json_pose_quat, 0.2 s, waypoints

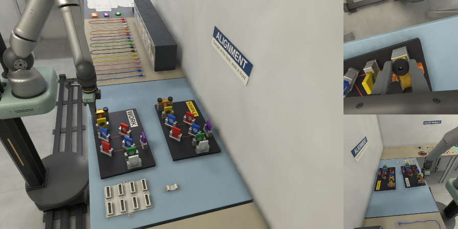R 321 -174 85, 0 0 -100, 15 99 0, 25. Base. Camera 394 -1095 869, 24 70 -67, 96 -27 7
{"arm": {"position": [0.321, -0.174, 0.085], "rotation": [0.001, -0.077, -0.997, 0.000], "gripper": 0.025}, "base": [0.000, 0.000, 0.000]}

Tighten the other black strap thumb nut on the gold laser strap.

{"arm": {"rotation": [0.001, -0.085, -0.996, 0.001], "gripper": 0.021}}
